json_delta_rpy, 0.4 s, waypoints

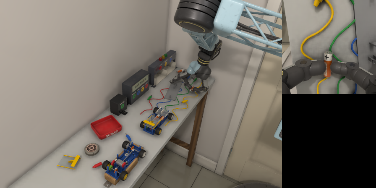R 635 -107 14, 20 2 -98, 97 12 20, 6, tips 0 -18 158, 30 110 168, 0 12 160, -30 111 168. Camera 140 865 730, 54 -61 -58, -74 -67 1

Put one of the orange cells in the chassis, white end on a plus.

{"arm": {"position": {"x": -6.0, "y": 34.3, "z": 37.6}, "rotation": {"roll": -0.3, "pitch": -0.1, "yaw": -0.6}, "grip": 0.00, "thumb": {"thumb_x": 0.0, "thumb_y": 4.8, "thumb_z": -3.0}, "index": {"index_x": 0.0, "index_y": -10.9, "index_z": 6.6}, "middle": {"middle_x": 0.0, "middle_y": -7.7, "middle_z": -3.9}, "ring": {"ring_x": 0.0, "ring_y": -11.1, "ring_z": 6.7}}}
